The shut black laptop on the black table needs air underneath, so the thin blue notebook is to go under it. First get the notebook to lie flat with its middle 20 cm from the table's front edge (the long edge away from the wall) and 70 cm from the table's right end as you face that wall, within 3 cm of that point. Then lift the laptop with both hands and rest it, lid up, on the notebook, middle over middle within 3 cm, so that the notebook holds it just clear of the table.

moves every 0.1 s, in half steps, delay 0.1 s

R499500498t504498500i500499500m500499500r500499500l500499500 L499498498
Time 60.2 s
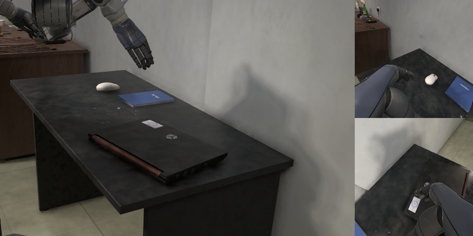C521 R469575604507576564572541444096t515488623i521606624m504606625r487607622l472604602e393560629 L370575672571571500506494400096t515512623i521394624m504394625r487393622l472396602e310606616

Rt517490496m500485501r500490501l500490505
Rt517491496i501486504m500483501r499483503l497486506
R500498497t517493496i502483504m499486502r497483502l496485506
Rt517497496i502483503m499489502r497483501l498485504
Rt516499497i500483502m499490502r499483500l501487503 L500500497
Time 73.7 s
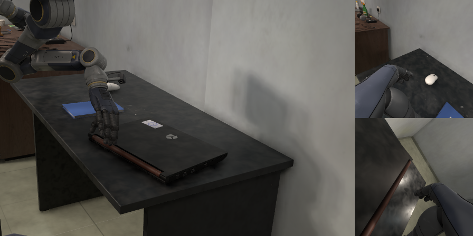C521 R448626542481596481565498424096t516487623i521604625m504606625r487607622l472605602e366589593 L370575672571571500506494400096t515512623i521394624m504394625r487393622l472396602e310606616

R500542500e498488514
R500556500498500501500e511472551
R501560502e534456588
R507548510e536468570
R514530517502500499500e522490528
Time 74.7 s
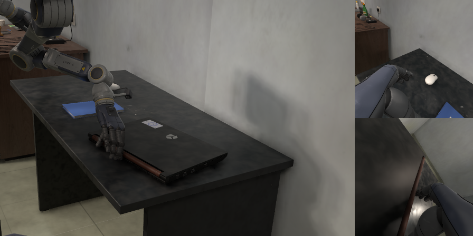C521 R453641549483597484560498420096t506491623i518606624m504606625r487607622l472605602e374581609 L369575671571571500506494400096t515512623i521394624m504394625r487393622l472396602e310606616

R534502574513514484500t512496500i503500500
R538502576511512485500t515494500i506500501
R541502574511512485500t517492499i507499500
R541504569513514484500t519492499i508499501 L504500499
R542504568513514484500t520493498i509498501
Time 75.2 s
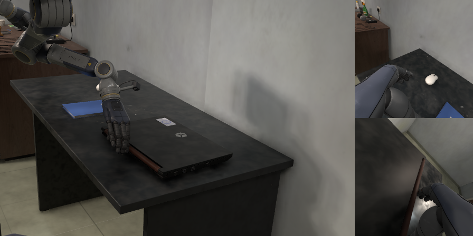C521 R460641565495600495548498412096t507490623i516607623m503606625r487607622l472605602e376577614 L369575671571571500506494400096t515512623i521394624m504394625r487393622l472396602e310606616

R544506570513514484500t520494498i509498501 L504500499
R546506570512514482500t520493498i508498501
R548506569510514483500t515494498i508498501
R550506568510514483500t515495498i509498501
R551506567512512482500t516495498
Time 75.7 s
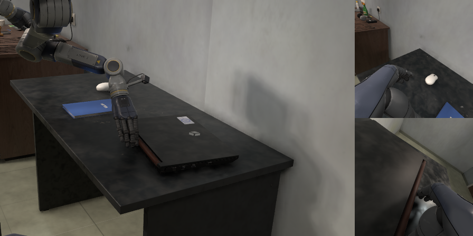C521 R469641579510599501533498406096t514488623i518606624m504606625r487607622l472605602e379576616 L369575671571570500506494400096t515512623i521394624m504394625r487393622l472396602e310606616

R547502560510510483500t516495498
R523488540506506488500t514495498i510497501
R500468517505500494500t511496498i510497501
R497440502t506498499
R508420497502494499500t501500500
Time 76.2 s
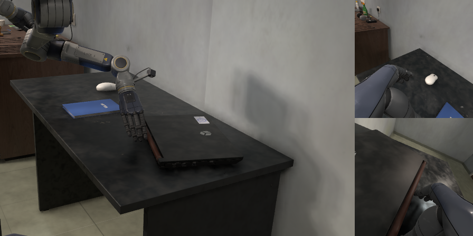C521 R473637588520598505525500403096t526484621i523601626m504606625r487607622l472605602e378574617 L370575672571571500506493400096t515512623i521394624m504394625r487393622l472396602e310606616

R528428488500484503500t493502501i500505498e522478524
R555444481501470504500t489504501i495506498
R580462478502458506500t490504501i494506498
R597474474500452507500
R604478471500450507500t499500501
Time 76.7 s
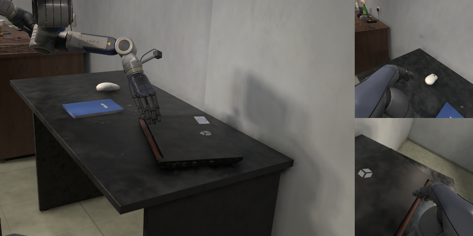C521 R487621585514598510549502413096t517487623i522603625m504606625r487607622l472605602e394572624 L369575672571571500506494400096t515512623i521394624m504394625r487393622l472396602e310606616

R604480471500448507500
R604484471502446506500t499500500e633506498
R604488471502446506500t499501500e636502486
R605494473502448506500e633500471
R605502473502448506500e628498457
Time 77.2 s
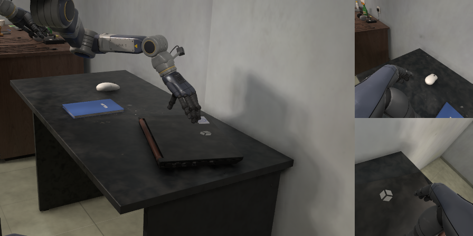C521 R516617577501599514584507446096t515487623i521604625m504606625r487607622l472605602e431573622 L370575672571571500506494400096t515512623i521394624m504394625r487393622l472396602e310606615

R605510473502448506500e625494445
R604516474501448504500e618488435
R603518477501448504500
R602522478502448506500
R593522479502452506500
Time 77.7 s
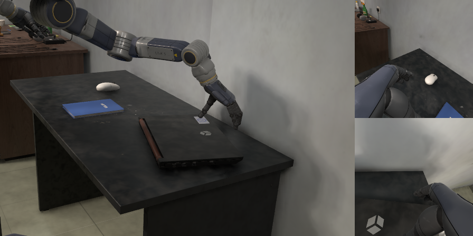C521 R544621570487599511599514491096t515488623i521604625m504606625r487607622l472605602e463570602 L370575672571571500506494400096t515512623i521394624m504394625r487393622l472396602e310606616

R584522481501458504500
R569516486502464503500
R550512492501472502500
R528506495500484500500
hold
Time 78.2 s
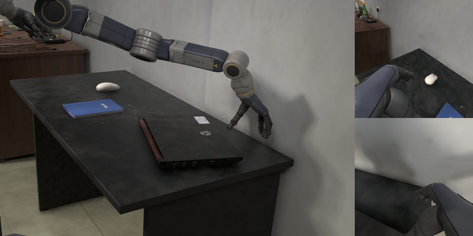C521 R563626565479598505595519524096t515488623i521604625m504606625r487607622l472605602e478563579 L370575671571571500506494400096t515512623i521394624m504394625r487393622l472396602e310606616

hold
R498498504502500499500
hold
hold
hold
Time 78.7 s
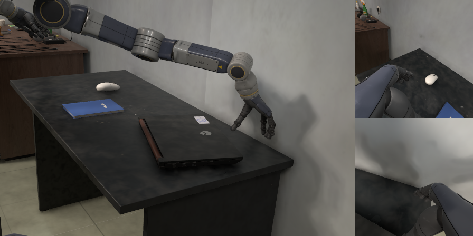C521 R564626565480598506595518525096t515488623i521604625m504606625r487607622l472605602e478563579 L370575672571571500506494400096t515512623i521394624m504394625r487393622l472396602e310606616

Re494516492
Re493528486
Re493528483
Re494526480
Re492524479
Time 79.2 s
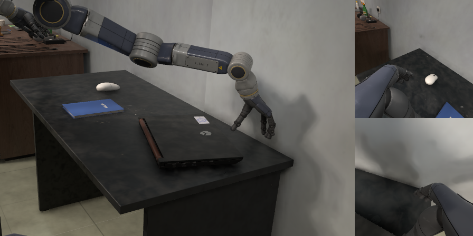C521 R564626565480598506595518525096t515488623i521604625m504606625r487607622l472605602e477568577 L370575672571571500506494400096t515512623i521394624m504394625r487393622l472396602e310606616

Re494522477
Re493520476
Re495518475
Re493518473
Re495516472
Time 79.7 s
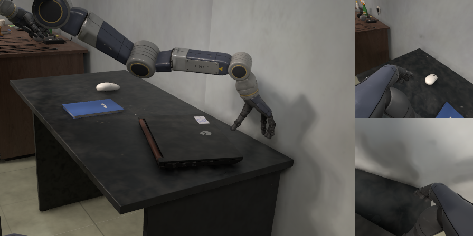C521 R564626565480598505595518525096t515488623i521604625m504606625r487607622l472605602e475575569 L370575672571571500506494400096t515512623i521394624m504394625r487393622l472396602e310606616

Re496512473
hold
hold
hold
Rt517490496i500503499m500486501r500494501l500492504
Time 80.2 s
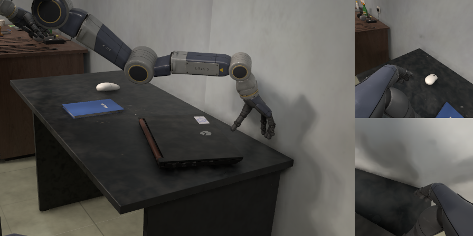C521 R564626565480598506595518525096t515488623i521604625m504606625r487607622l472605602e474577566 L370575672571571500506494400096t515512623i521394624m504394625r487393622l472396602e310606616

Ri500492502m500483501r500483503l498487506
Rt516492496i501483504m499486502r498483503l496485506
Rt515497497i502483504m499490503r497483502l498485505
Rt514499497i501483502m499491502r498483500l500486503
Rt513500497i500483501m500489501r500483499l502489502
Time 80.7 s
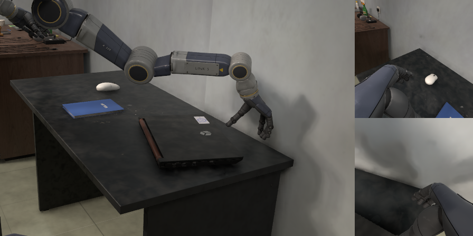C521 R564626565480598506595518525093t541478618i523586629m503586628r485584625l469584610e474577566 L370575672571571500506494400096t515512623i521394624m504394625r487393622l472396602e310606616

Rt515500496i499483500m500488500r502484498
Rt513500496i499483499m500488500r502486498l502495500
Rt513501496i499486498m501488499r502487498
Rt515502494i499490498m501488498r501489498l501497499
Rt516502493i499494498m501488498l501497499
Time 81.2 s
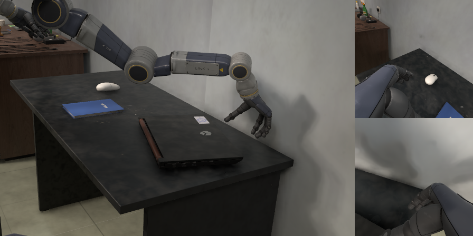C521 R564626565480598506595518525071t562479611i521562627m504567627r487561622l471574611e474577566 L370575672571571500506494400096t515512623i521394624m504394625r487393622l472396602e310606616

Rt516502492i500495498m500490498l501497499
Rt515503491l501496499
Rt515503490m500497499
R496496498t514503490
R494496499t512503491
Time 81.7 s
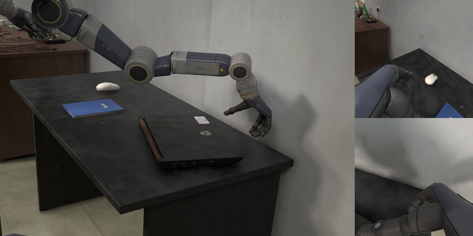C521 R564626565480598506595518525059t587484597i521557625m504557625r487557621l472570609e474577566 L370575672571571500506494400096t515512623i521394624m504394625r487393622l472396602e310606616

Rt512505489
Rt512505488
Rt510505489
Rt507503492
R495500489500502500500t507504491 L500500497
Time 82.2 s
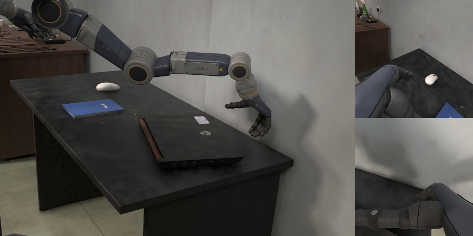C521 R563626565480598506595518525052t603491581i521557625m504557625r487557621l472570609e474577566 L370575672571571500506494400096t515512623i521394624m504394625r487393622l472396602e310606616

R486506473500506500500t507504491 L504502492497498500500
R479518459500510500500t507505489 L512506486493496500500
R476532451500512500500t507505489 L520508479490494500500
R479544459500510500500t507506488 L527510476489492498500
R485556479t505505490 L533512470486492498500
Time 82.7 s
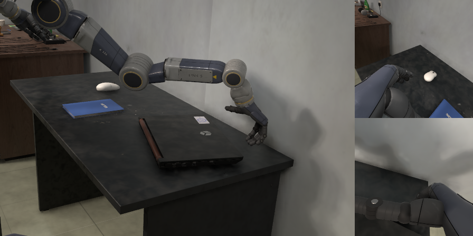C521 R559631557480598507597518518045t613497566i521557625m504557625r487557621l472570609e471582564 L374576668571570498510488401096t515512623i521394624m504394625r487393622l472396602e312606616

R486552490t506506486 L538514467483490500500
R481538494 L542516466482490498500
R474520494 L543516463482490498500
R467508494 L541516461480490499500
R463500489500502500500 L541516464480488499500
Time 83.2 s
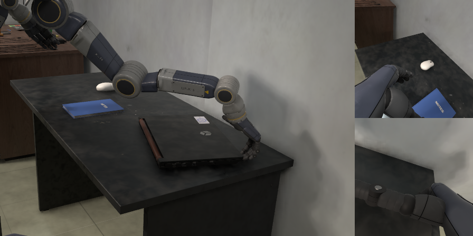C521 R553642554480598507597518517038t620504550i521557625m504557625r487557621l473570609e464589564 L386581658572569493520470407096t515512623i521394624m504394625r487393622l472396602e319605616

R460498489500506500500l501500500 L541516464482488498500
R454498486500510500500 L541518464482490498500
R441496482501512502500i499491497m500497499r501495499l502500500 L540518463482490498500
R431496482501514502500i498489497m501494498r502490497l502498499 L537518462482490498500
R431496485501516502500m501492497r502489496 L536518465482490498500
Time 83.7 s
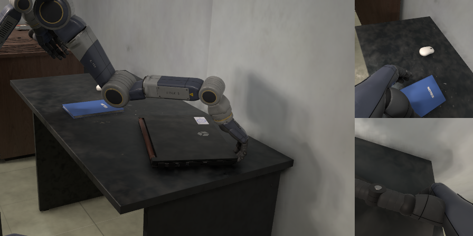C521 R542642550482598509598518508042t620504550i521563627m504558626r487560623l473571609e454598566 L399586648574567489529454416096t515512623i521394624m504394625r487393622l472396602e326604615

R434496490501518502500i499489497m501491496l502498499 L538520467482490498500
R438494492500518500500r501493497 L538522467482490498500
R438494495498516501500m500495497l502501500 L536522465482490498500
R437494497500516500500i500493498m499497498r500495498 L533520467482490498500
R436494499500516500500m499499499 L533520470484490499500
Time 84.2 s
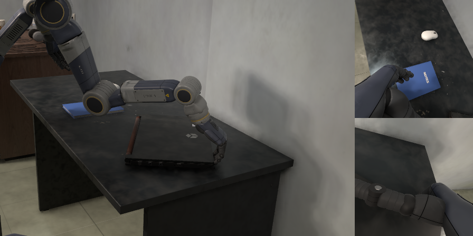C521 R526642546484598512598517491038t620504550i520559626m504555625r488557622l473570609e439606568 L410592639576563485536440429096t515512623i521394624m504394625r487393622l472396602e332603613

R436492499501518502500m498501499 L531520471486492498500
R436494503501518502500m499502500r501496498 L529520472486492498500
R437494505500516500500m500502500 L529522472484492499500e513494498
R436494506500516500500m502501501 L529522472484492499500
R435494509501518502500m503500501 L529524472486492498500
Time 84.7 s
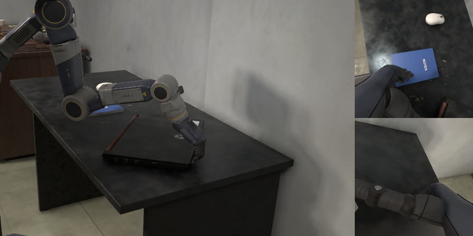C521 R511642546486598515595517475041t620504550i520561626m503559625r488559622l473570609e423611566 L420598631578560483541430441096t515512623i521394624m504394625r487393622l472396602e336602611

R436494510501518502500m503498501r500495498l502500500 L529524472487492499500
R438494512500516500500m502497500 L529524472486492500500
R456494511500512500500m500496500 L529522472484492499500
R489494505500508500500m498496499 L528522473486492498500
R519494499500504500500m498497498 L529524475486492498500
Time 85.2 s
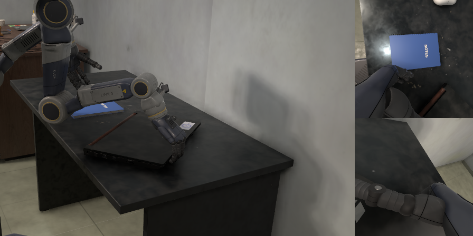C521 R500642546488598517591518462039t620504550i520560626m505556626r488558622l473570609e410613563 L428605624580557481544423454096t515512623i521394624m504394625r487393622l472396602e340601608

R539494500m498499497 L531526474486492498500
R545494515i500496499m498502498 L531524471487492499500
R537498540i500498499m500503500r501496499 L531524471487492499500
R531498562m501502502 L531524471484492499500
R527498571m501501502 L529524472484492499500
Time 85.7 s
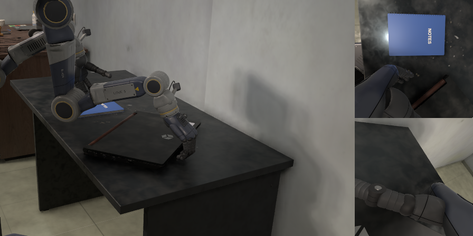C521 R510642554487598517590518462035t620504550i520552623m504557624r489552620l473570609e419612567 L438612616582554480547417469096t515512623i521394624m504394625r487393622l472396602e343600605

R529498573 L529524472487492499500
R530498572 L529524472487492499500
R530498572 L528522473487492499500
R529498570 L524520478489494498500
R522498560 L519514482492496499500
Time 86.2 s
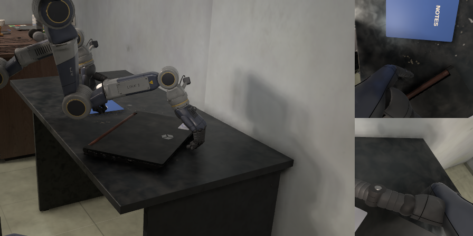C521 R518642574488598517591518462035t620504550i520551623m504557625r489551619l473570609e426610572 L446619610584551479548414482096t515512623i521394624m504394625r487393622l472396602e347599603

R516498545 L511508488494496499500
R509498528 L506504491496498498500
L501502494497498500500
R498498501
hold
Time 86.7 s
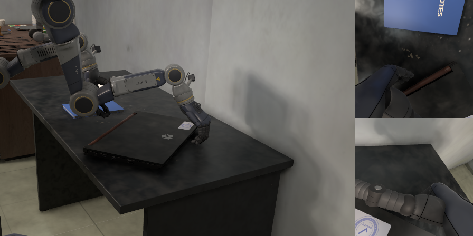C521 R521642581488598517591518461035t620504550i520551623m504557625r489551619l473570609e428609574 L448620608584550480548413487096t515512623i521394624m504394625r487393622l472396602e348598602

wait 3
L494498499
hold
L496498498
hold
hold
R491498487 L501510484
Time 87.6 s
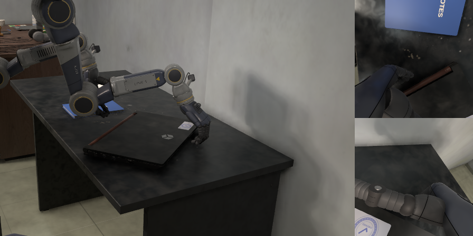C521 R521642581488598517591518462035t620504550i520551623m504557625r489551619l473570609e428609574 L448620608584550480548413487096t515512623i521394624m504394625r487393622l472396602e348599602

R482498474 L504522471
R475500464 L507530458
R474500462 L508534453500502500500
R472498471 L510534454
R471498479 L511528460
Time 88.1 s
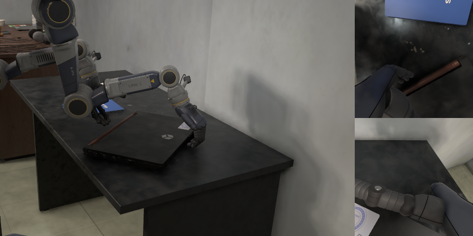C521 R516642574488598517591518461035t620504550i520551623m504557625r489551619l473570609e423611570 L450627598584550479548413486096t515512623i521394624m504394625r487393622l472396602e348600598

R468500493 L518514473
R469500505 L523504484
R474498508r500498499 L519498489
R477498509i500496499 L511496492
R478496510 L510494490
